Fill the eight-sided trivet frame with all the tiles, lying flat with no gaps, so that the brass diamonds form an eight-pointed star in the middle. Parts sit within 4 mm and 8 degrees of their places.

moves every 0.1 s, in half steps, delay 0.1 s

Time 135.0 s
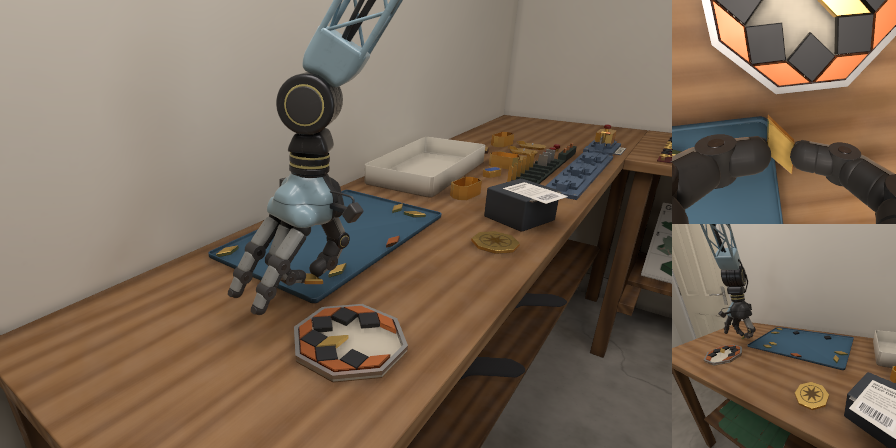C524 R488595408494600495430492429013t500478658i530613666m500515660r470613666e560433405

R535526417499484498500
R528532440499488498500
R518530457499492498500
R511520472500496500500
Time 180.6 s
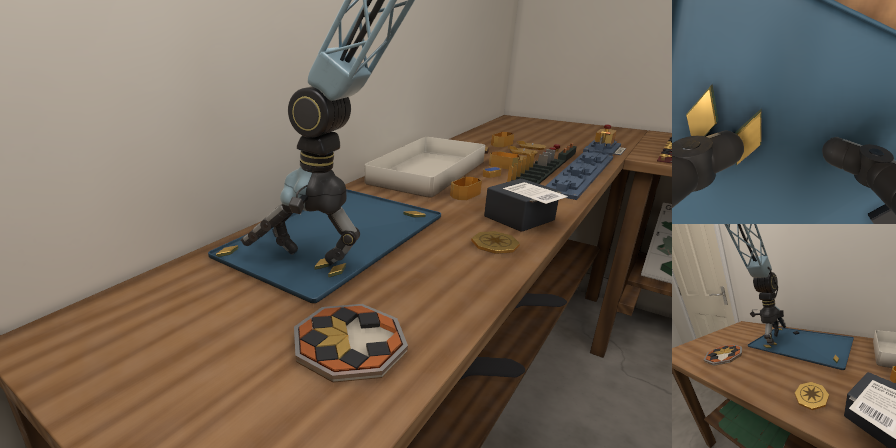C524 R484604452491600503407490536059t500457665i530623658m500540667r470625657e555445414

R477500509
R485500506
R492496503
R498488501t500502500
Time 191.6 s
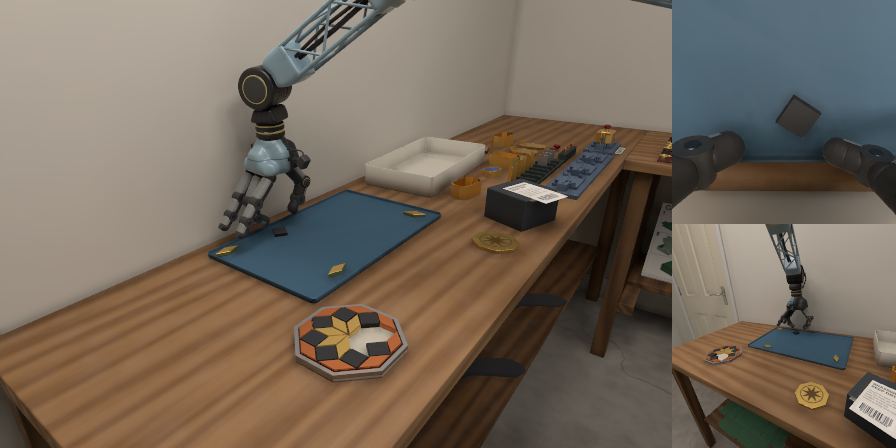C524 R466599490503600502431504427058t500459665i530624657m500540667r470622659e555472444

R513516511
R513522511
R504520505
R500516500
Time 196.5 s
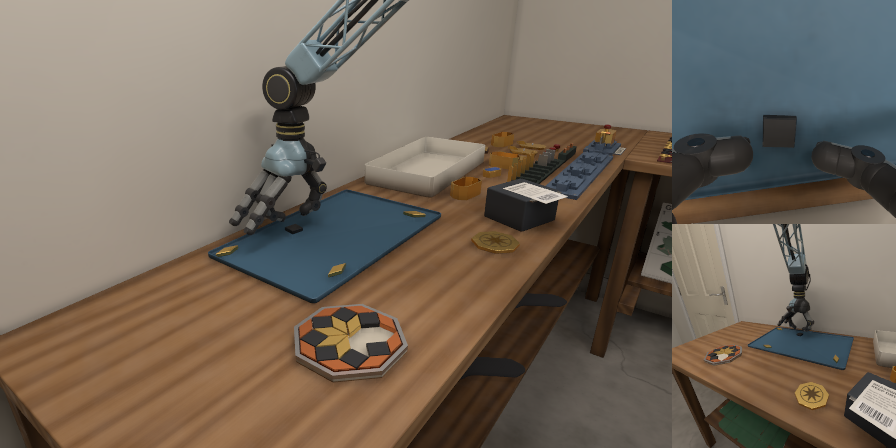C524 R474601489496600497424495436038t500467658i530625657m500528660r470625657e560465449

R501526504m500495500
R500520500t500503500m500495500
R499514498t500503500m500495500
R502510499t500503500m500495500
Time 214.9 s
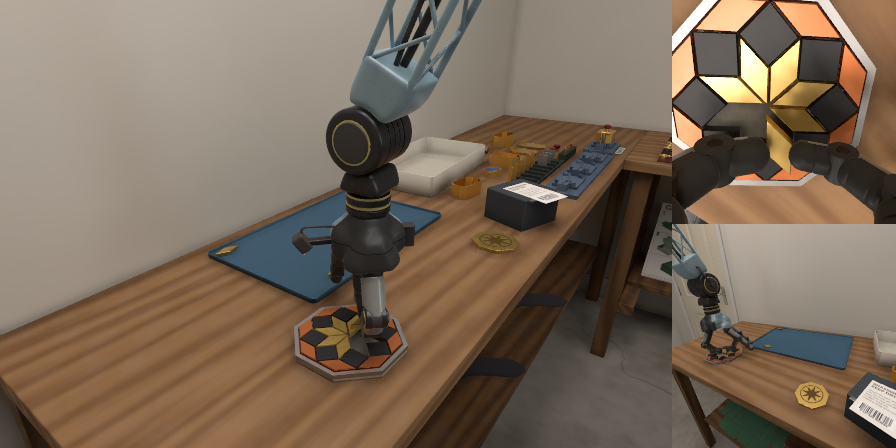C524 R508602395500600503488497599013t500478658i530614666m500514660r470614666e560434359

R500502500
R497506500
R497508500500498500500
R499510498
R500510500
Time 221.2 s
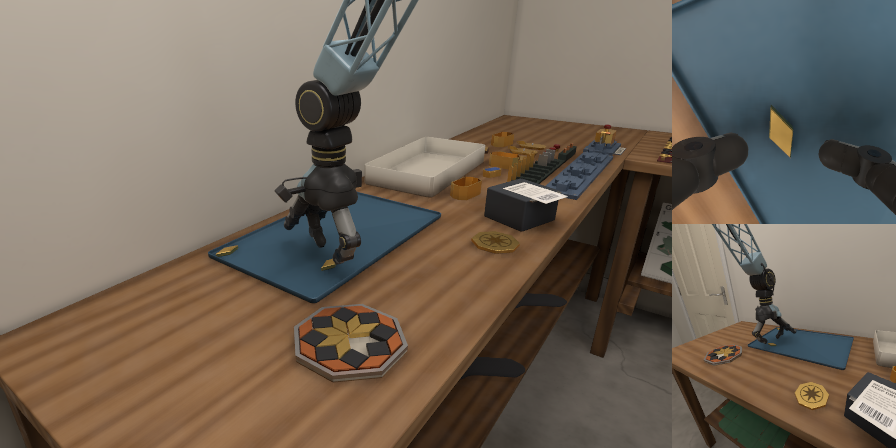C524 R495601448499600503453497588050t500462660i530623658m500535662r470623658e553443399

R501504502m500495500
R501506502500502500500t500501500m500495500
R500504500t500502501m500495500
R500504500t500503501m500495499
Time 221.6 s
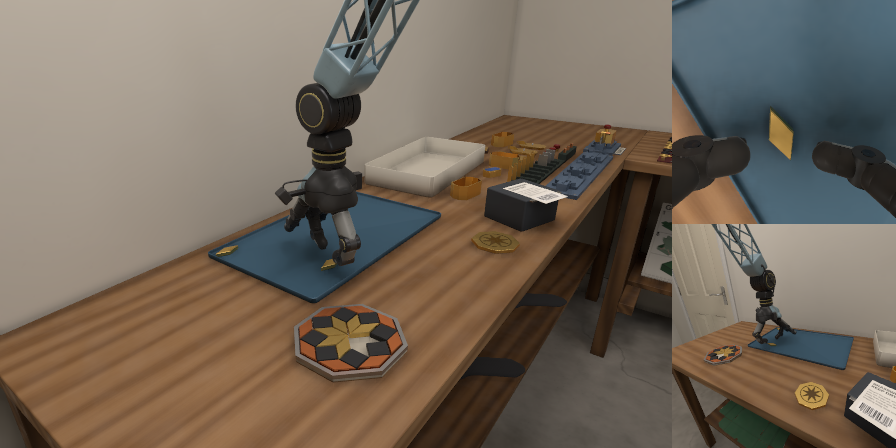C524 R495602448499600503453497588042t500464657i530623658m500529660r470623658e552444399

R500504500t500503501m500495500
R500506500t500503501m500495500
R500510500t500506500m500495500
R500514500m500495500
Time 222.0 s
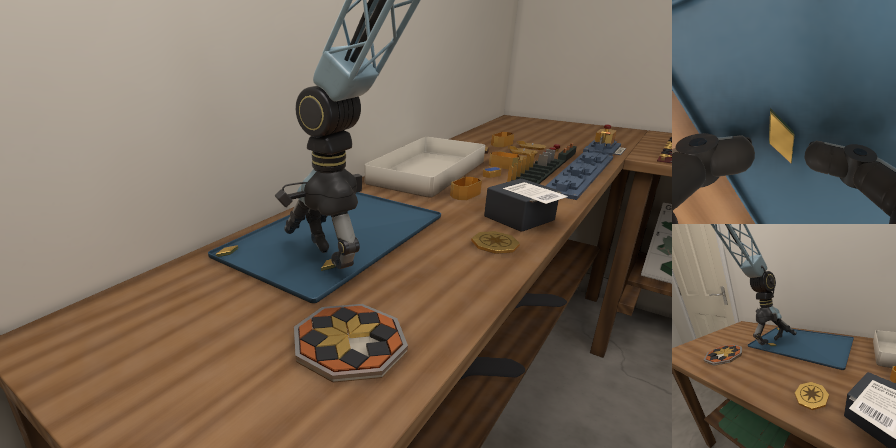C524 R494603448499600503453497588034t500467658i530623658m500525660r470623658e552444399

R503516500t500505500m500495500
R503516500t500504500m500495500
R501512502t500504500m500495500
Rt500504500m500495500
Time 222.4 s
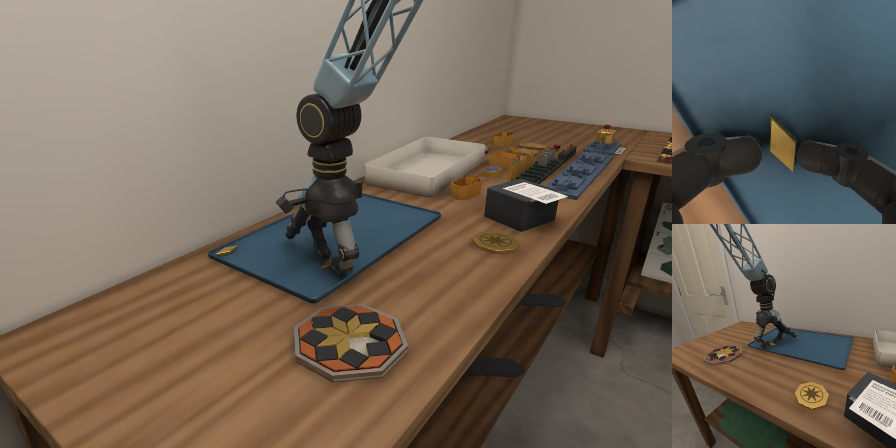C524 R495607448499600503453497588022t500473658i530623658m500518660r470623658e551447400

Rt500505500m500495500
R500500500t500505500m500495500
Rt500505500m500495500
Rt500505500m500495500
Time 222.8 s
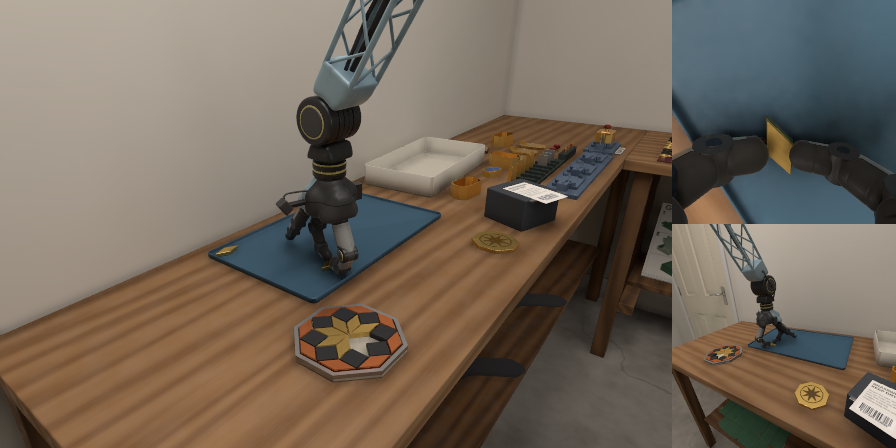C524 R495607448499600503453497588013t500477659i530623658m500514661r470623658e551447400

Rt500501499i500501499m500498499r500501499
Rt500501498i500498501m500497498r500498501
Ri500497502m500497497r500497502
Ri500497502r500497502
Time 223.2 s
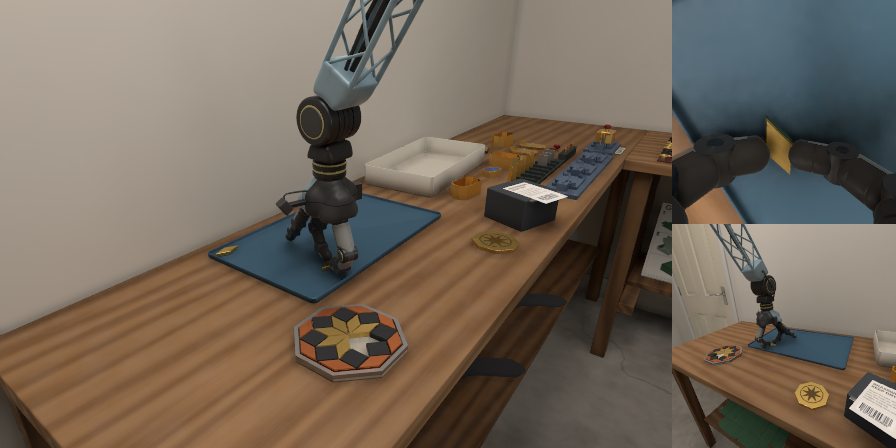C524 R495607448499600503453497588013t500477658i530619662m500513660r470619662e551447400

hold
R500492500
R500482500i500504497r500504497
R502468489500494500500
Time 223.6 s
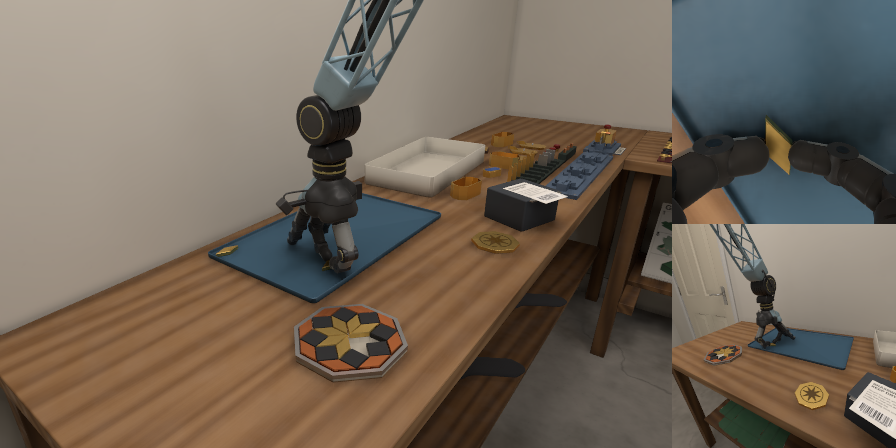C524 R495606448499600503453497588013t500477658i530614666m500513660r470614666e551446400

R506458468500484500500
R509456448500474500500
R509458438500468500500
R511470430500462500500
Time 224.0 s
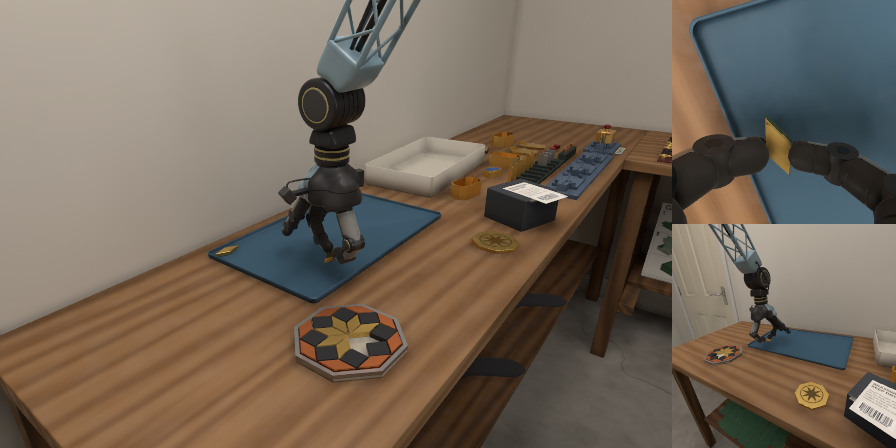C524 R496597440498600503440496580013t500477658i530618663m500513660r470618663e556437396

R511484424500460500500
R513494416499456498500
R512500412499452498500
R515500409499450498500
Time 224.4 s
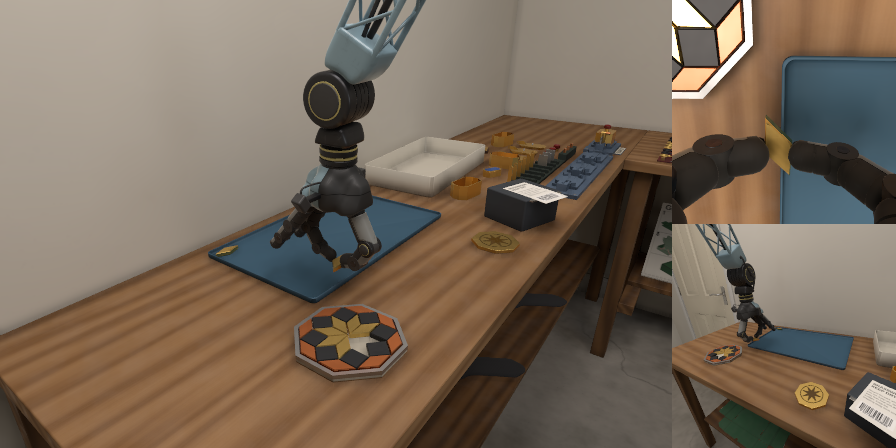C524 R498595423497600502419496558013t500477658i530618663m500513660r470618663e559431391

R517500408499450498500
R516498407499452498500
R514500408500452500500
R513504413500454500500
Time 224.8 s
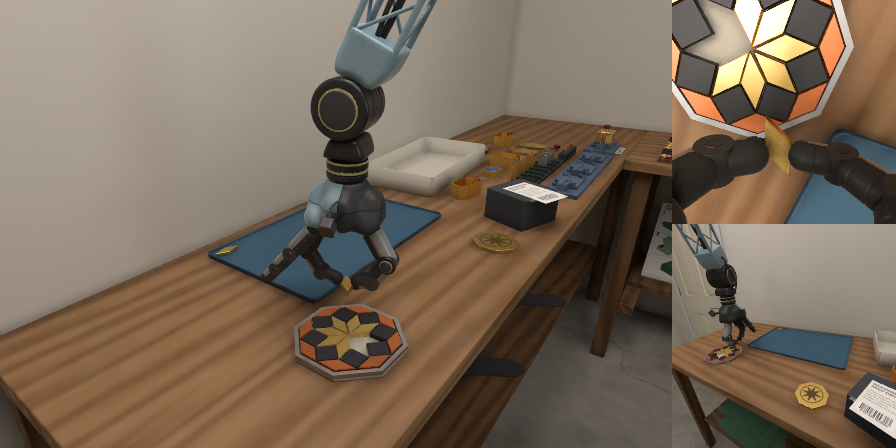C524 R501595405497600501404497527013t500477658i530618663m500513660r470618663e562428385

R511506420500458500500
R511516430499462498500
R509524438499468498500
R509528451499474498500
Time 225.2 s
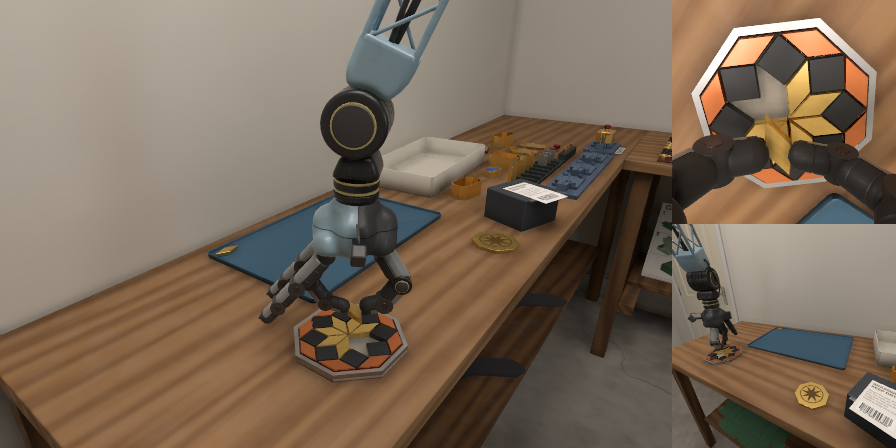C524 R504598390497600500400497499013t500477658i530618663m500513660r470618663e562428381

R506524464500480500500
R505516476500486500500
R503508488
hold
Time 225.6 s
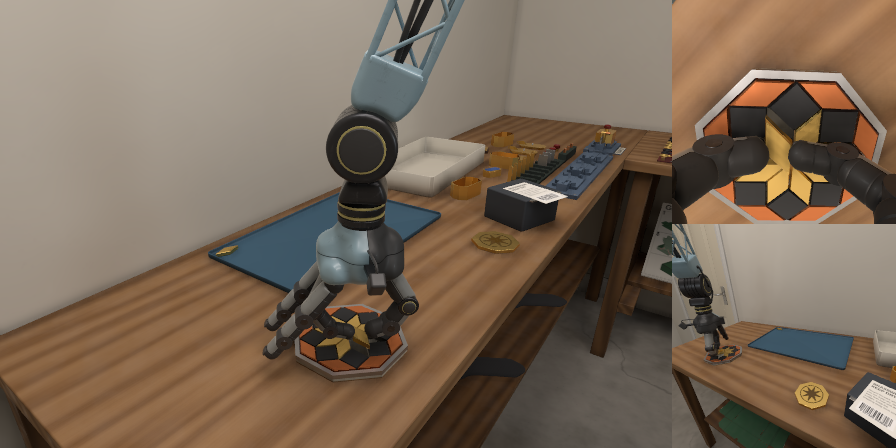C524 R504602384497600500401497489013t500477658i530618663m500513660r470618663e560430379

hold
hold
hold
R498504501502500499500
R497508500
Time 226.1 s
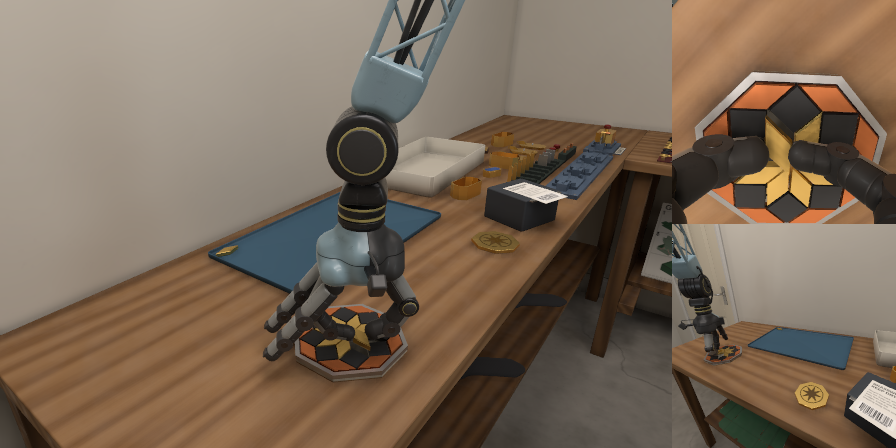C524 R504602384497600500401497489013t500477658i530618663m500513660r470618663e560430379

R497510500502498499500
R498508501
R501508502
R500510500
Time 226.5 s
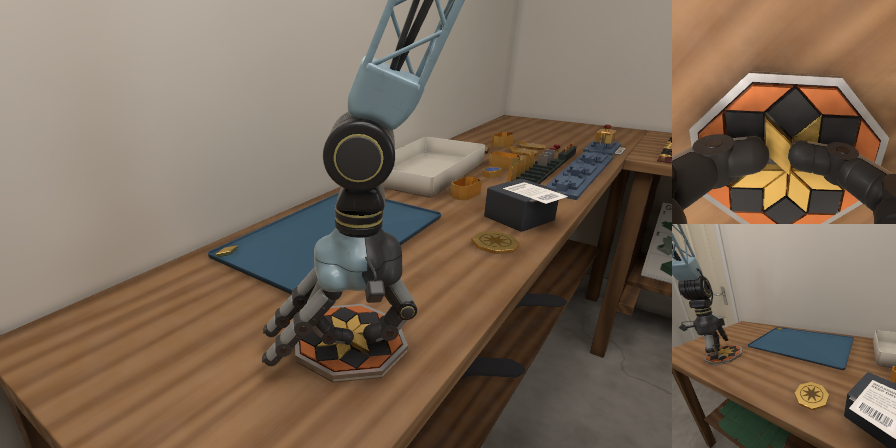C524 R504604384498600501401498488013t500477658i530618663m500513660r470618663e559432378

R502508499
hold
hold
hold
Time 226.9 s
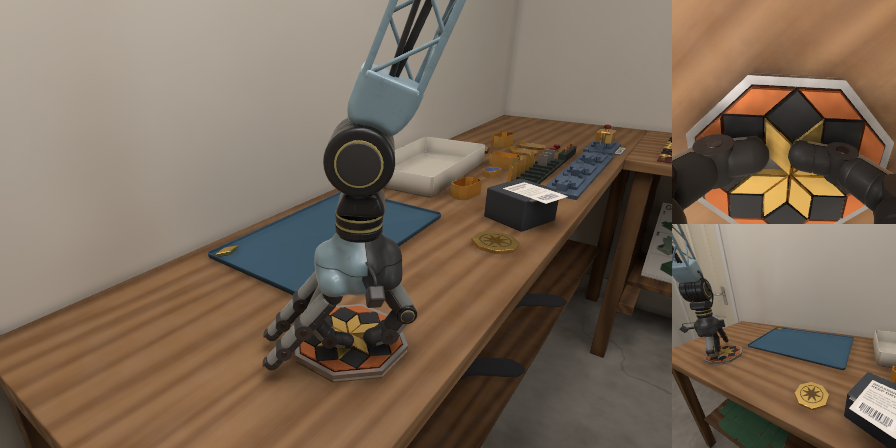C524 R504605384498600501401498488013t500477658i530618663m500513660r470618663e558433378

hold
Rt500501500m500499500
Rt500501500m500499500
R502498499499500498500t500499500m500501500
R502494499
R500486500t500498500i500501499m500503500r500501499e508490497
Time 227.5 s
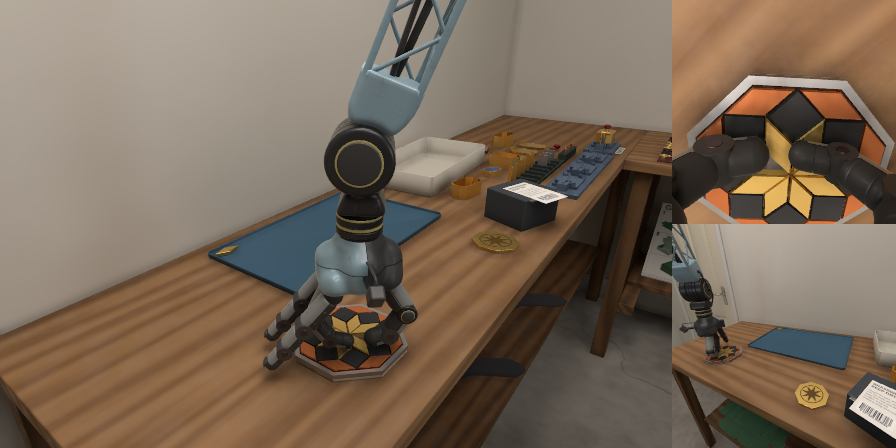C524 R504605384499600500401499488014t500477658i530618663m500514660r470618663e558433378

R498478504t500495500i500504497m500508500r500504497e512484496
R484466519501494502500t500493500i500505496m500511500r500505496e513482511
R465460541501486502500t500490500m500513500e510484527
R449464562501478502500t500489501i500504496m500513500r500504496e504494542
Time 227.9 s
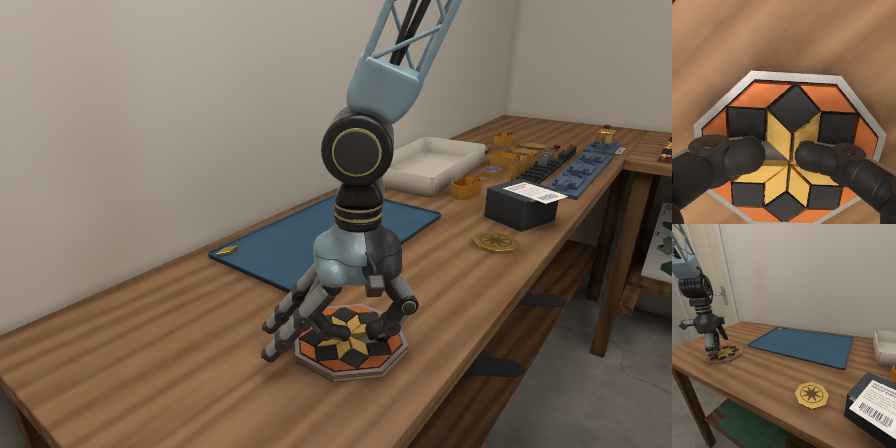C524 R503601385498600501401498487024t500473658i530620661m500520660r470620661e560431378

R440476574501474502500t500488506m500512502
R425488587502470503500t500489510i500503497m500512507r500503497
R415494600504466505500t500494508i500505496r500505496
R409500609502464506500t500498503
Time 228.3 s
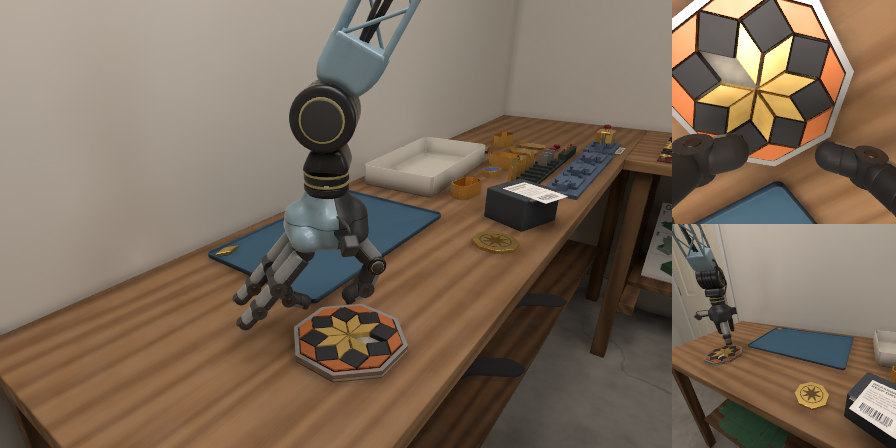C524 R489595402496600502406497467055t500459665i530621661m500537664r470621661e558434392

R409502609502464506500t500502498i500504496r500504496
R410500611502464506500t500500498i500501499r500501499
R408500608502464506500t500501498
R408500608502464506500t500500499
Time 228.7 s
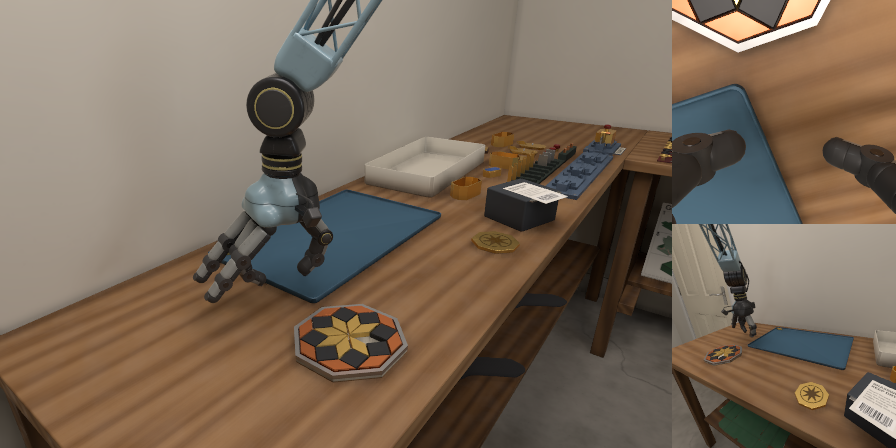C524 R471595424493600501418495444058t500459666i530625657m500540667r470625657e554445410

R409502609500464507500
R412502607500464507500
R414502603500466507500t500499500
R427508586500470507500
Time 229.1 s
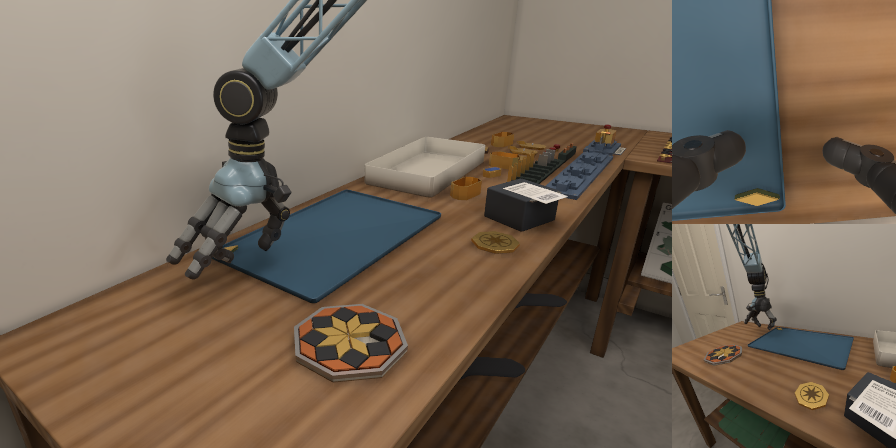C524 R452595446490599500435493425058t500459665i530625657m500540667r470625657e551462427

R441514568499476506500
R458516548501484504500
R468514534501490504500
R482508516501494504500
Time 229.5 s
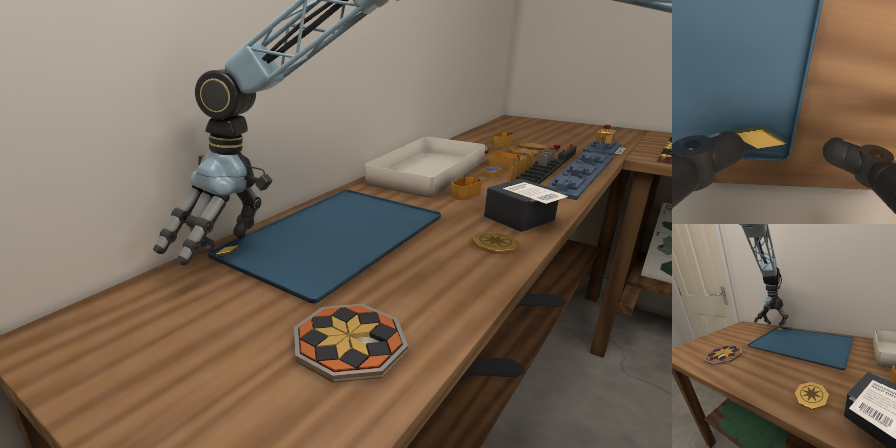C524 R441598459487599498447491416058t500458665i530625657m500540667r470625657e548477434

hold
R500498500
hold
hold
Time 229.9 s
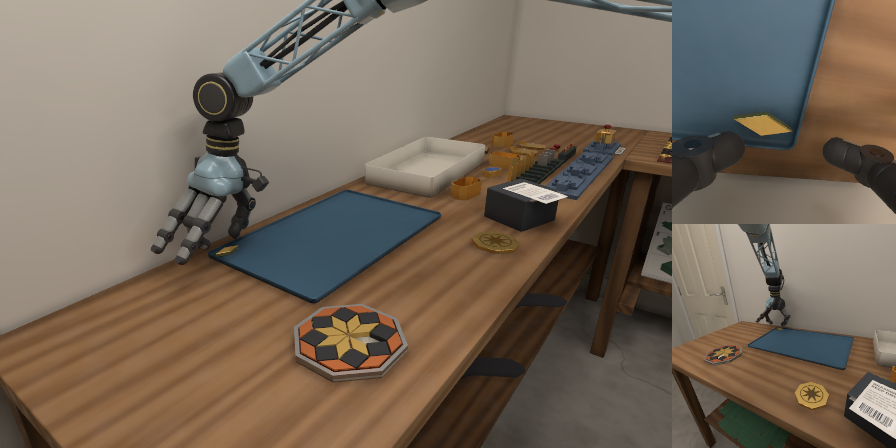C524 R440599461486599497449490414058t500458665i530625657m500540667r470625657e548478434

R494506502
R490514503
R491522502
R497522500
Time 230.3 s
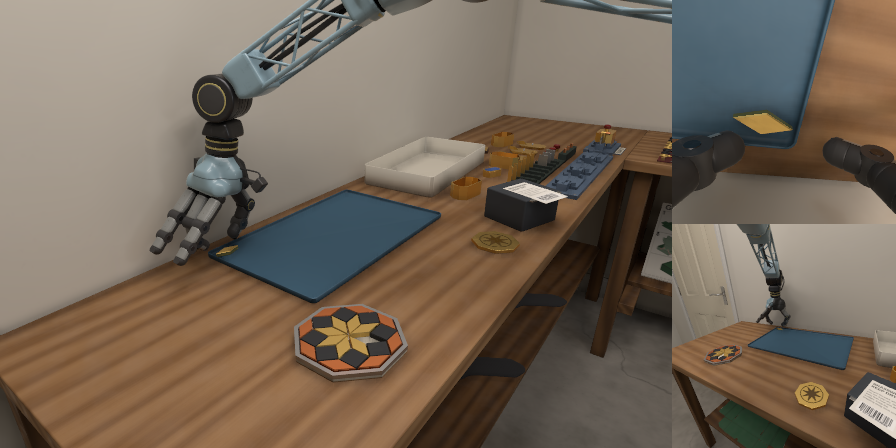C524 R439600461486599497449491415058t500458665i530625657m500540667r470625657e548481434

R500514500
R500510500
R500506497
R504504492
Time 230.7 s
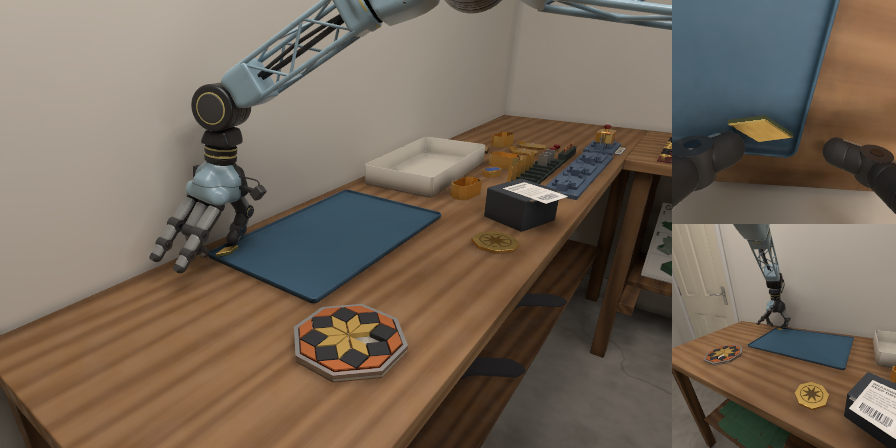C524 R438603461486599497449490415058t500458665i530625657m500540667r470625657e547483434

R511500487
R517500485
R521498485
R524498485
